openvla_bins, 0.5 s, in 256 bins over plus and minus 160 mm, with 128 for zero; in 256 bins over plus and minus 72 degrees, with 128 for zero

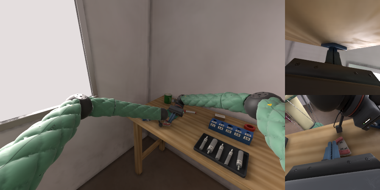R 208 197 874, -57 76 -32, -72 -27 64, 2. L 26 180 957, -51 23 83, -80 24 -55, 1. Camera 556, 0 -92 -39

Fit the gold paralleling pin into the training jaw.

128 128 128 128 128 128 0 131 114 121 128 129 124 0
